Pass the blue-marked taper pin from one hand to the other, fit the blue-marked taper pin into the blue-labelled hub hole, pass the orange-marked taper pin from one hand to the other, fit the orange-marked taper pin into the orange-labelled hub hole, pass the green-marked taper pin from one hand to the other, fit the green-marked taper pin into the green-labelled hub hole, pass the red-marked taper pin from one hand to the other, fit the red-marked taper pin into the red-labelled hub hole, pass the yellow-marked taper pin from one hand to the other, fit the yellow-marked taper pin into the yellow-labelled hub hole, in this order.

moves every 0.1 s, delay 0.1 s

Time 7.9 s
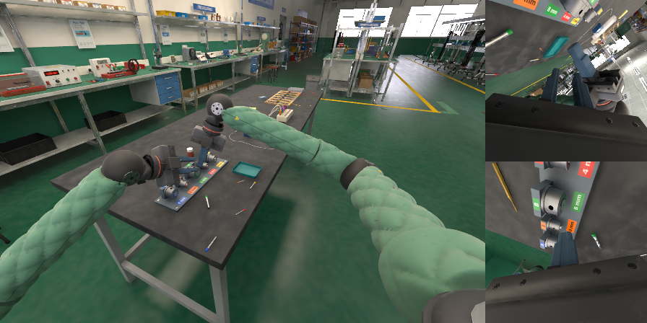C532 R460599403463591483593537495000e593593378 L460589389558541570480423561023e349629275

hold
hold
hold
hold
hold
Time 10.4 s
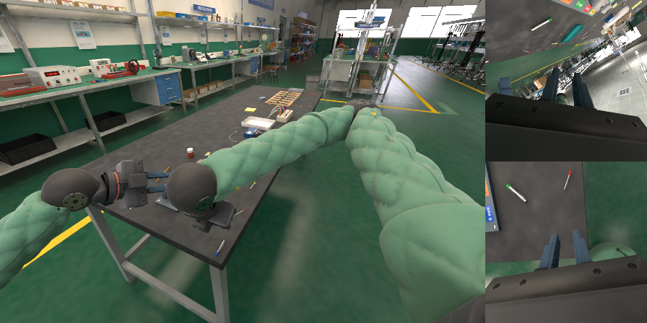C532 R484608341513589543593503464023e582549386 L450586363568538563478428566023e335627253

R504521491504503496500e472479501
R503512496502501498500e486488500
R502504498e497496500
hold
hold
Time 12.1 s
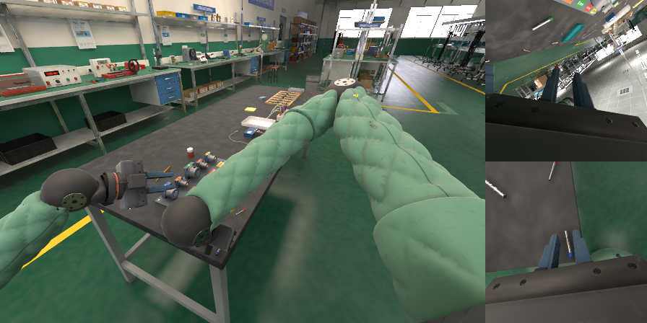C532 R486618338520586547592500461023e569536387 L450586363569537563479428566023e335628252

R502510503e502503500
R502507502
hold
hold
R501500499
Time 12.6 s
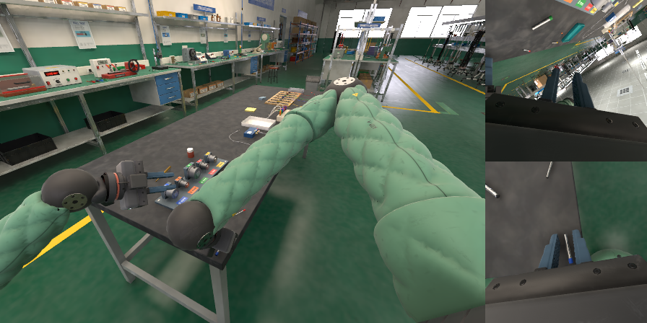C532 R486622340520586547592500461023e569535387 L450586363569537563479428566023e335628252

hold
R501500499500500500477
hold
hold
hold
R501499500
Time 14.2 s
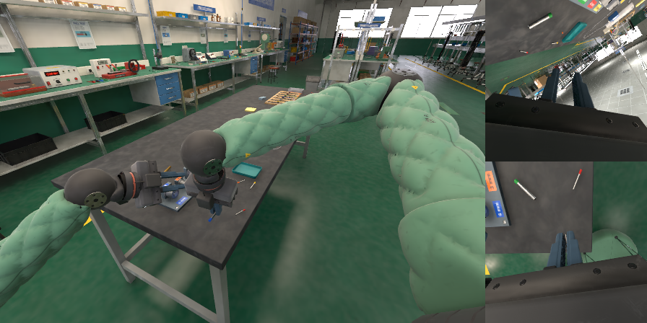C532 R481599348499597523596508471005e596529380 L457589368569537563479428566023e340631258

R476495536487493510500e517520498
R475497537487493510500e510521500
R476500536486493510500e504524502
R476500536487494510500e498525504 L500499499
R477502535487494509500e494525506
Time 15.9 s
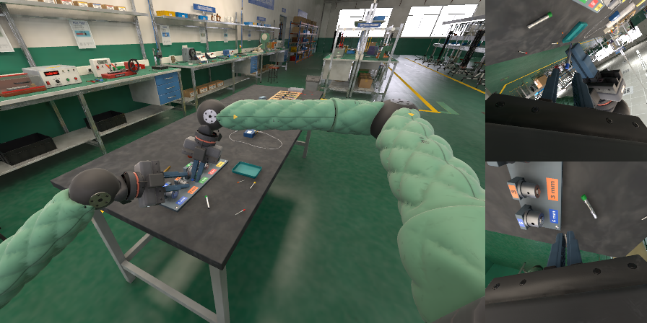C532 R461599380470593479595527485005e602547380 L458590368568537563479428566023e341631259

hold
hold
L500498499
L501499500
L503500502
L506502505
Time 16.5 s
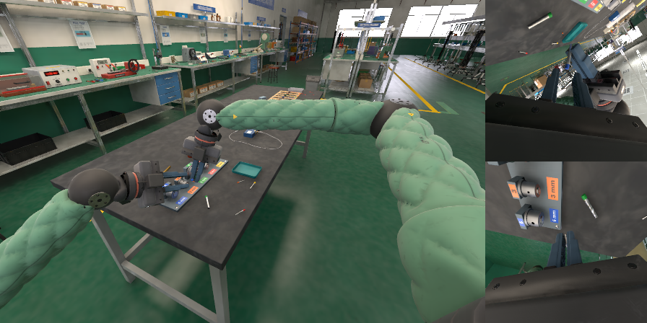C532 R460599380470593479595527485005e602547380 L458590368568537563479428566023e341631259

L509504508
L510504508
L508503506500499501500
L505501503
L502500500500500500500
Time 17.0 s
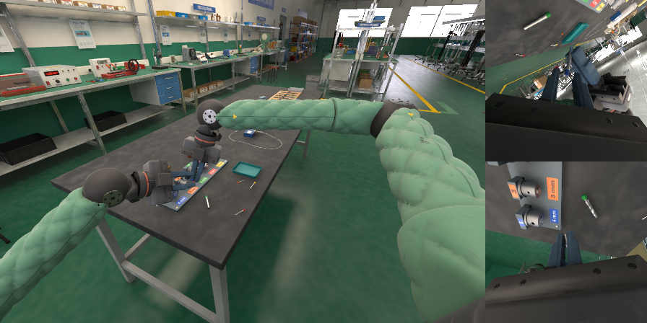C532 R460599380470593479595527485005e602547380 L462592372568538563479428566023e344633263

L500499499
hold
R499499499
L500498498500500500477
hold
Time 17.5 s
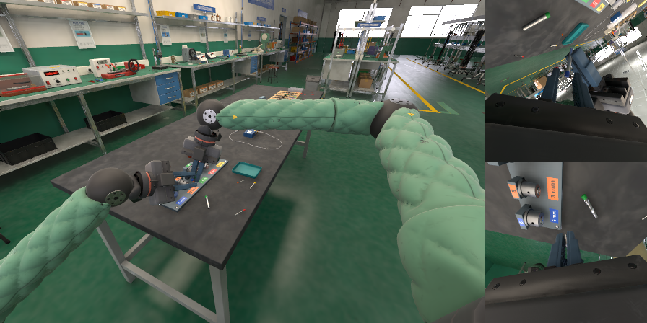C532 R460599380470593479595527485005e602547380 L462592373568538563479428566023e345633264

hold
hold
L500499499
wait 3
R500498498500500500518
hold
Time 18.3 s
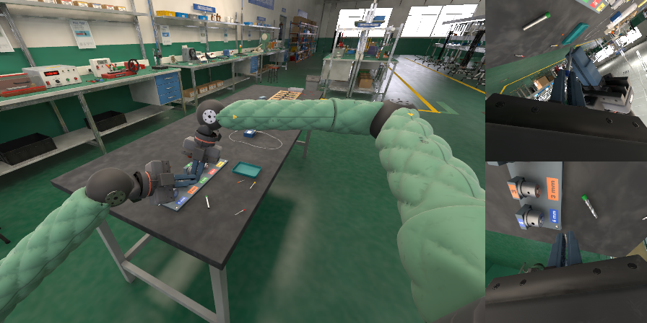C532 R460600380470593479595527485005e602547380 L462592372568538563479428566006e345633264

hold
hold
R500497500
R502493502
R504489505501499500500 L498498500499499499500
R505485507502498501500 L497498500498498499500
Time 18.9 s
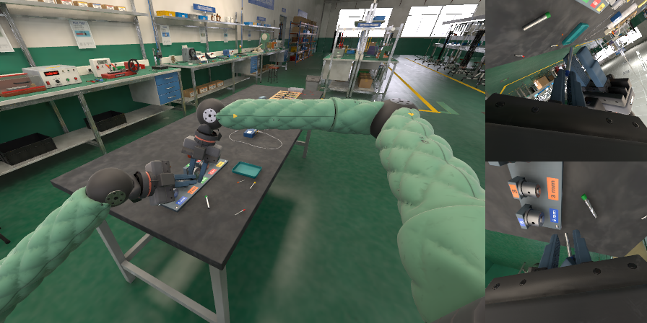C532 R461598381470593479595527485023e602547379 L462592372568538563479428566006e345633264

R504485506505495502500 L494498501496496498500
R503490504508492503500 L492498503494494497500
R502495501511489504500 L490498504492492496500
R501498500512487505500 L489498505491492495500
R501499500512486505500 L489498505491492495500
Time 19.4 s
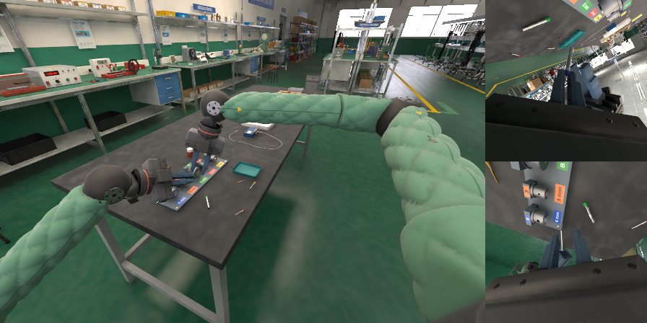C532 R463594384468594486595532499023e605546378 L459592374564541565470436570006e346634264

R500500500512487505500 L489498505491492496500
R500499499513487505500 L489498505492492496500
R500499499513487505500 L489498504492492496500
R500499499512487505500 L489498504491492496500e500497504
R500499499512486505500 L489498504491492496500
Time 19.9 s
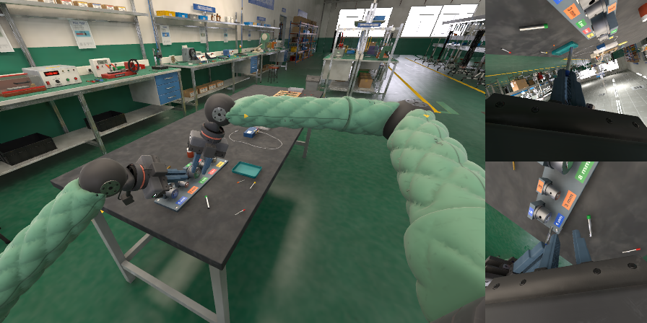C532 R463594384461592498588537529023e610547376 L454592377558546567455451574006e347634266

R500498500512486505500e508504497 L489499504491492496500
R499499499513487506500 L490499504492492495500
R499498499513487506500 L489498504491492495500
R500499498512487505500 L489498504491492496500e507503506
R500498499512487505500 L489497504492492496500e516512508
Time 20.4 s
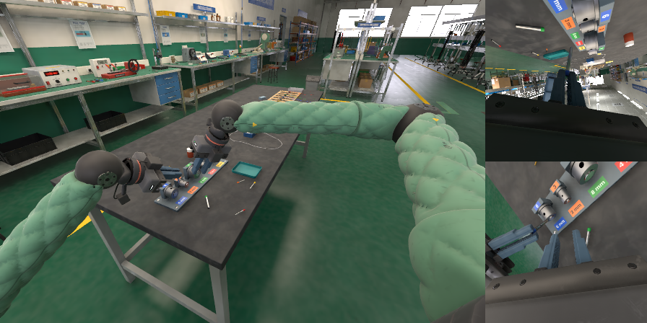C532 R463594384452587508573535558023e615549374 L448592380553553567440467573006e347633268

R500498499512487505500 L490498504492492496500e522518509
R500498499513486505500 L490499504491492496500e532526511
R499498498513486505500 L489498504491492496500e547535515
R499499498512487505500 L490499504492492496500e558540517
R499499498512487506500 L491499504492492496500e562537518
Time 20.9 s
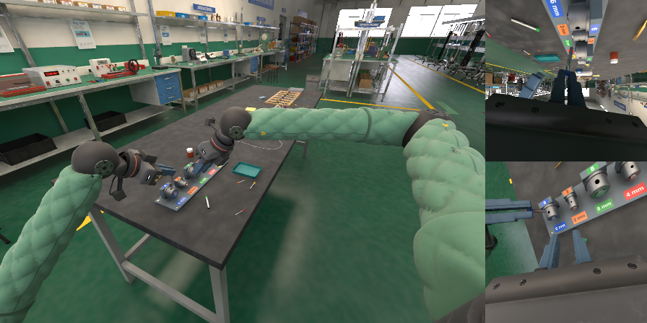C532 R463594384442580514553525581023e621552371 L442592383548559565428484568006e361644273

R500497498512487506500 L492500503492492497500e556527516
R499497498512487505500 L494503501494493497500e547521511
R499498497512487505500 L496506500495495498500e537517507
R499499497512487505500 L498507499496496499500e528513504
R500498498510490504500 L500505499497497499500e520508502
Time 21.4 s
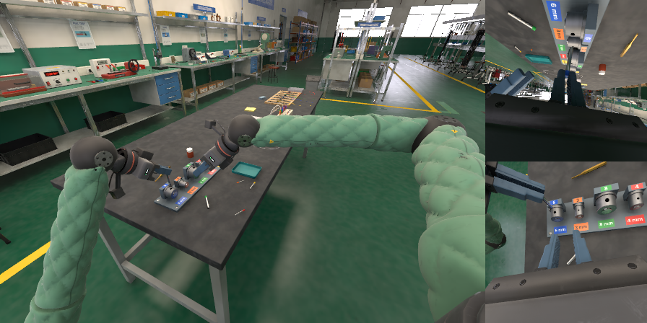C532 R463594384431571515530509595023e626555368 L438593384544564562420497560006e387658280

R499498498506493503500 L500503499e513506501
R499499498503496502500 L499501499
hold
hold
hold
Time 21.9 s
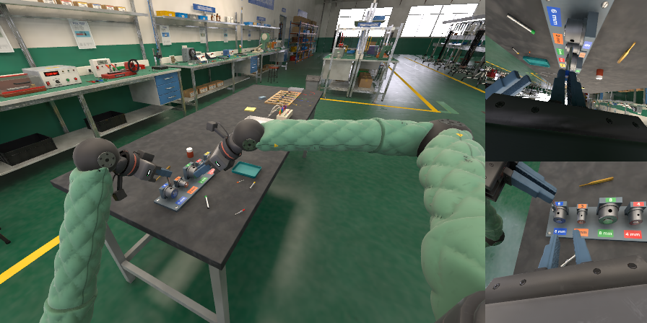C532 R463593384426566514518500598023e628557366 L438595385543566562418499558006e393660280

L500499499
R500498499
L500501498
L500502498
L500504498
L500505499
L500505499
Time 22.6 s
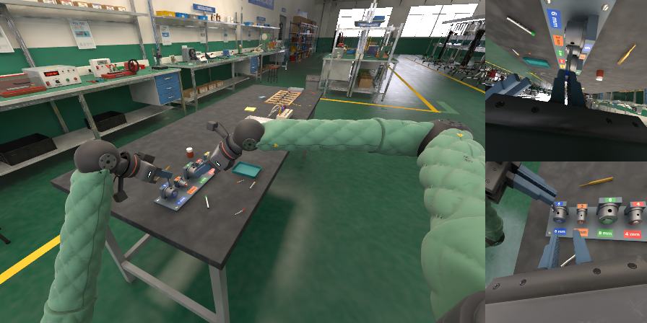C532 R463593384426566514518501598023e628557366 L439597384543566562418499558006e393661279

L500504499
L500503499
L499502499
L499501498
hold
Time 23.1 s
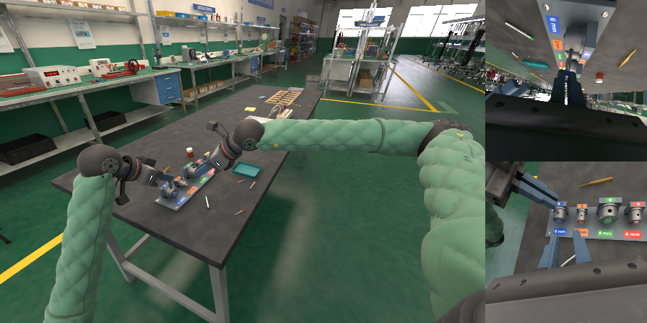C532 R463593384426566514518501598023e628557366 L439600385543566562418499558006e393663277

hold
hold
L500502499
L500507499499500500500
L500511499
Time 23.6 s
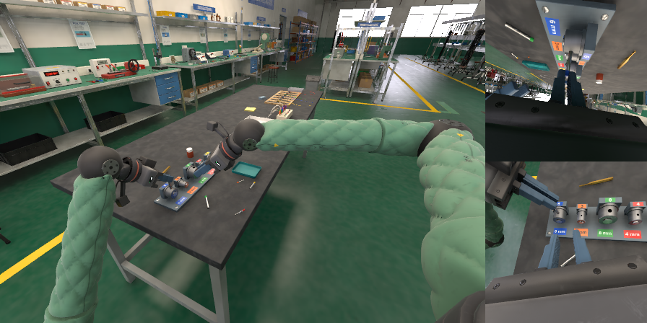C532 R463593384426566514518501598023e628557366 L439601384543566562418499558006e393663277

L500513499
L500510498
L500506498
hold
hold
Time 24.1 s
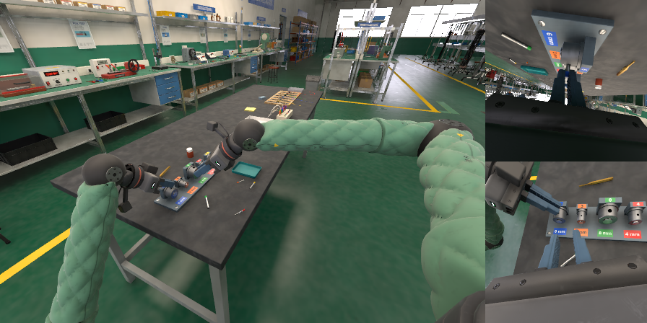C532 R463593384426566514518501598023e628557366 L439606385543566562418500558006e394666273

L500500498500500500500
hold
L500499498500500500510
L500499498500500500506
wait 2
L500497499
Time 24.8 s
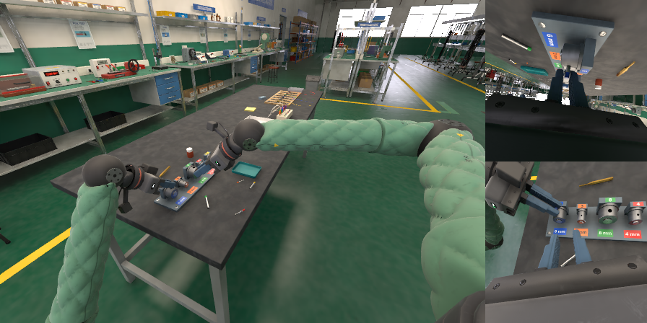C532 R463593384426566514518501598023e628557366 L439606384543566562418499557012e394666272

L500493499
L501489498
L503490496
L505495495
L505502495
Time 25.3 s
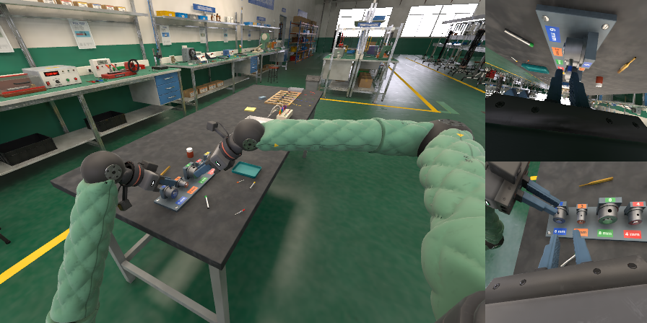C532 R463593384426566514518501598023e628557366 L439603384543566562418499557014e394665274

L505508496
L502513498
L500516499
L498514501
hold
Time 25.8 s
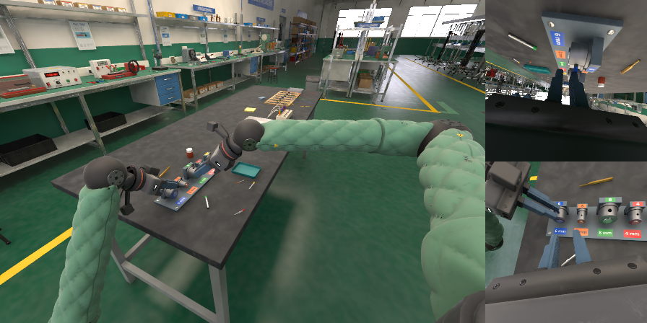C532 R463593384426566514518500598023e628557367 L440605383543564563418498558012e395667272

L499508501
R499499499 L499504501e497497504
L497499502
L495496503
L494498504
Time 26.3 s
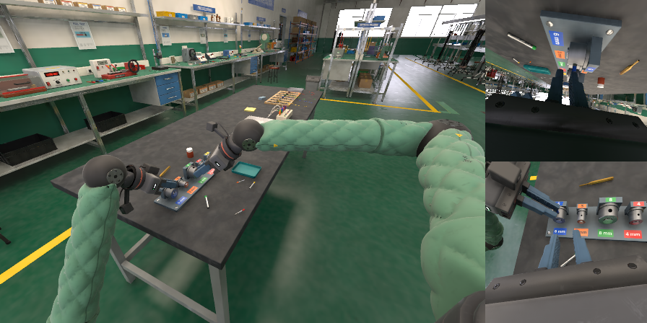C532 R462594384426566513518501598023e628557367 L440605384543565562418499558012e395666273

L495501501
L497504499
R499498498 L499505499
L500503499
hold
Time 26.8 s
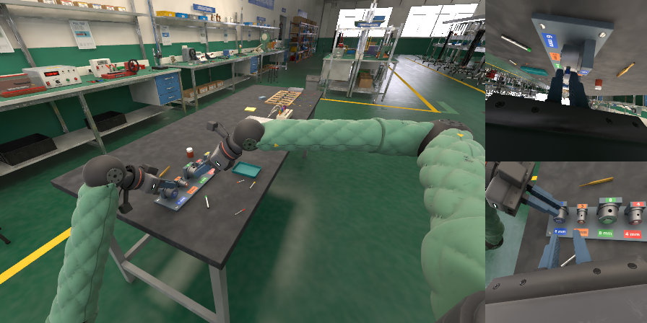C532 R463593384426566514518501598023e628557366 L439607385543566562418500558012e394666272

hold
L500498499500500500488
hold
hold
L500499498
hold
